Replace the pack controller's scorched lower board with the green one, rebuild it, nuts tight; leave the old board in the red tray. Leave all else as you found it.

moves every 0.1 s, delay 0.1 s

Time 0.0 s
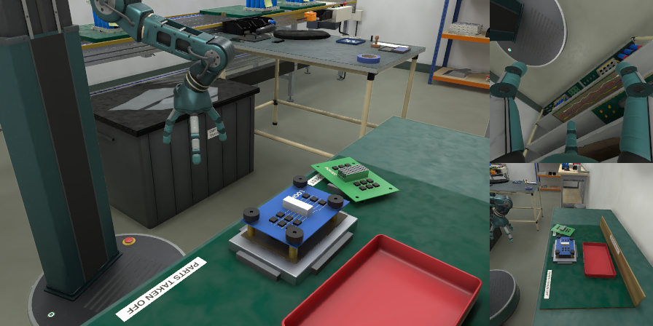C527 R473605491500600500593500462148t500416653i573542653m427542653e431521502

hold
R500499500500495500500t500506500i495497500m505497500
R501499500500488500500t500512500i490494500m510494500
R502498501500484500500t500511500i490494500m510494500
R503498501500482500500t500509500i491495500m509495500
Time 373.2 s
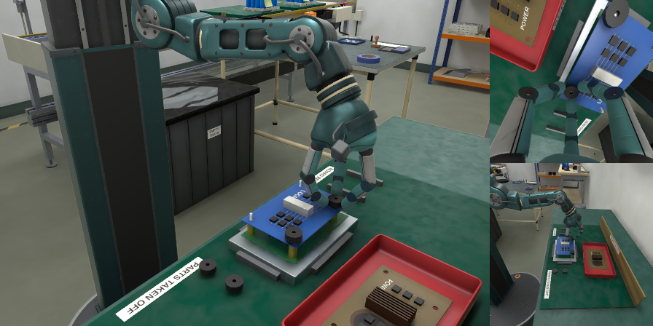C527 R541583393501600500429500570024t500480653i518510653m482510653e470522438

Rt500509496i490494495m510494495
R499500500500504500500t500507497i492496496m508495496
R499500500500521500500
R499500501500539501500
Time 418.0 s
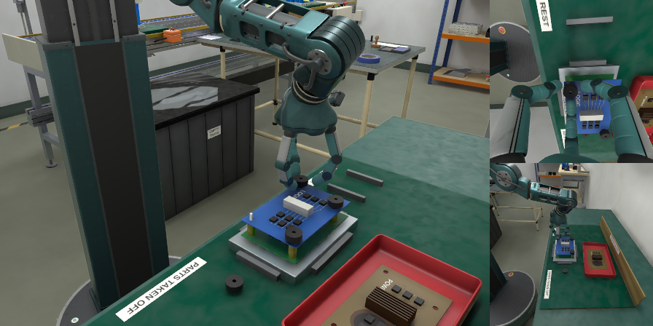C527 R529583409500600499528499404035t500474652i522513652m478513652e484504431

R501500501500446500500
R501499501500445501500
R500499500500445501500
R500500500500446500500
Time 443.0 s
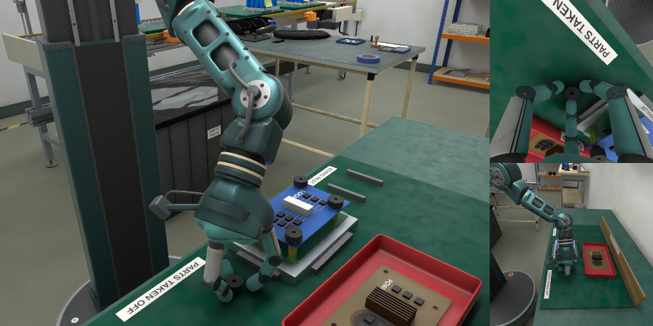C527 R501597361500600500551500586029t500478652i520512652m480511652e477500417

Rt500503500i496498500
Ri498499499m502499499
Rt500506498i493496497m507496497
Rt500511495i488493493m513492493
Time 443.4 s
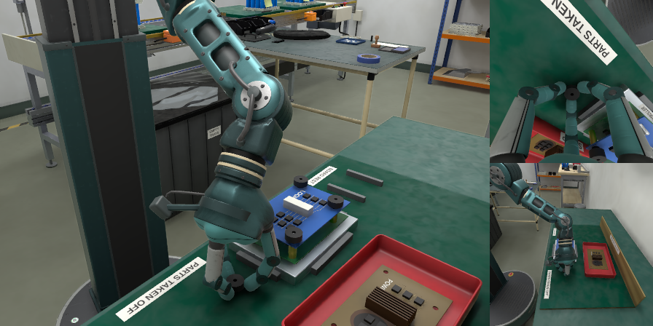C527 R501598361500600500551500586023t500481653i518510652m483510652e478499417

Rt500513494i485491492m516491492
hold
Rt500511495m514492492
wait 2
R500493499500496500500
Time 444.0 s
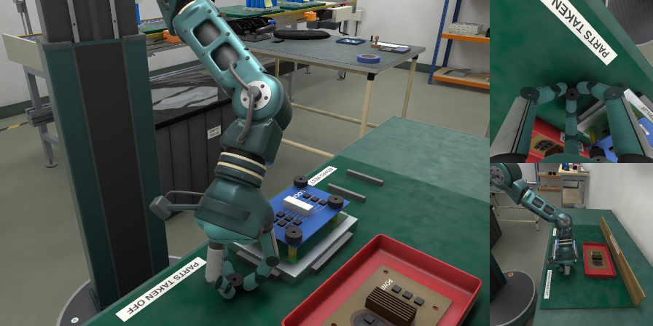C527 R501598361500600500551500586019t500483652i516510651m485509651e478499417

R500486500500492500500
R499482502500488500500
R500478501500484499500
R500476500500483499500
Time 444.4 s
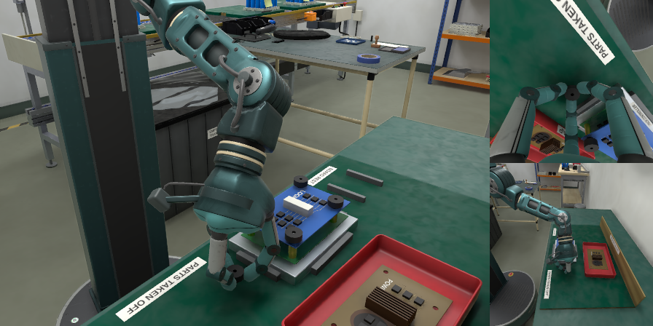C527 R501593361500600500541500591019t500483652i516510651m485509651e471508425

R499476500499483500500
R501477504499482500500
R503478510500483500500
R505485519500483500500
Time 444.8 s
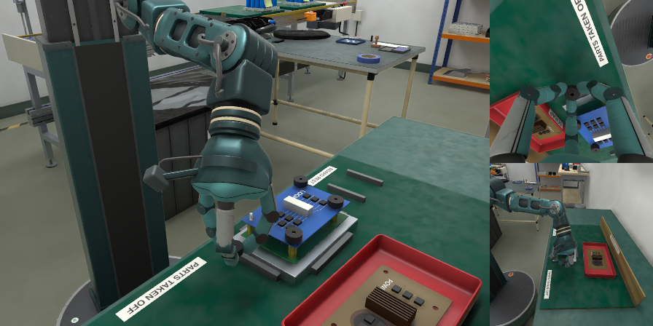C527 R501583362500600499519501598019t500483652i516510651m485509651e464515432

R507494527500483500500
R508500531500483500500
R508501531501483500500
R507502526501483500500
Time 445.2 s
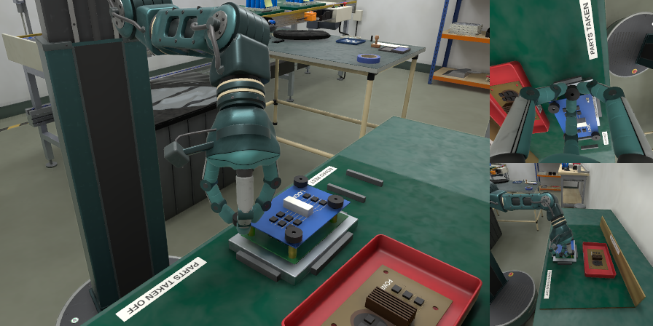C527 R504578373500600499489501599019t500483652i516510651m485509651e460520441

R505502521500483500500
R504501515500483500500
R503500510500484500500m514493493
R501501505500490500500
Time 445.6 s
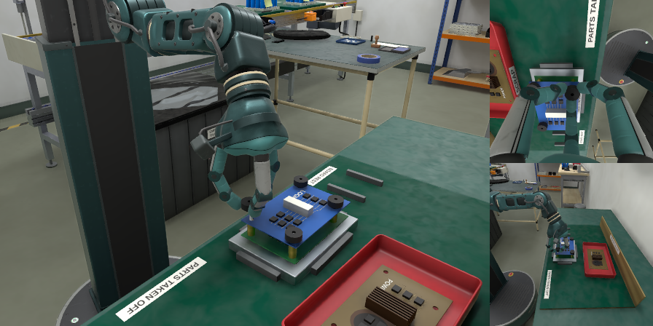C527 R507579382500600499463501593019t500483652i516510651m485509651e455522448

R500501502m514493493
R500500500501499500500m514493493
R500500500m514493492
R500500500m514493492
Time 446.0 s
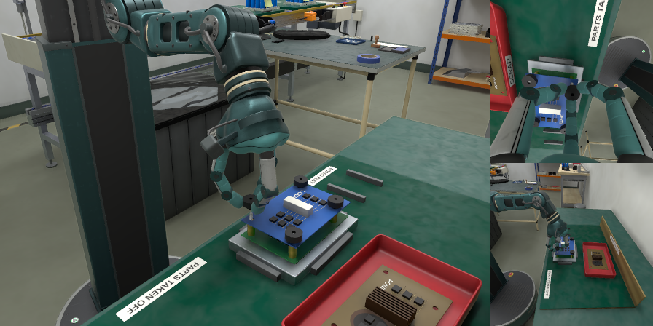C527 R507579384500600500455500589019t500483652i516510651m485509651e455522449

Rm514494493
Rm514494493
Rm514494493
Rm514494493
Rm514494493
Rm514494493
R500503500m514494493
R500506500m514494493
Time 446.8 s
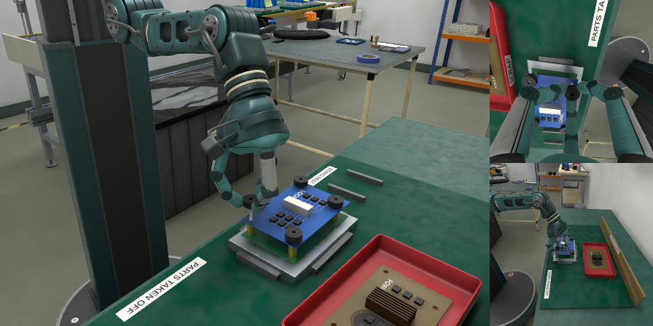C527 R507579384500600500455500589019t500483652i516510651m485509651e455522448

R500507500m514494493
R500506500m514494493
R500506500m514494493
R500506499m514494493
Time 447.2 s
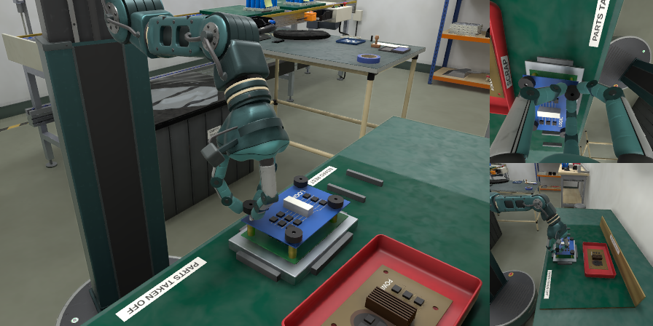C527 R507582384500600500455500589019t500483652i516510651m485509651e455522448

R500504500m514494493
R500502500m514494493
R500501500m515494493
Rm515495493
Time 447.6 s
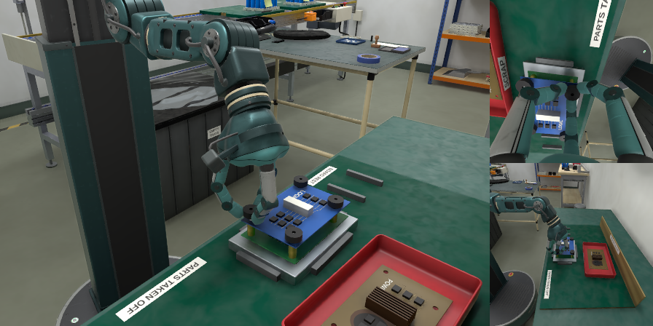C527 R507584384500600500455500589019t500483652i516510651m485509651e455522448

Rm515494492
Rm515494492
Rm515495493
Rt501510495i487492493m514495493
R499500501500503500500m514495493
R499500501500519500500i487492494m513496494
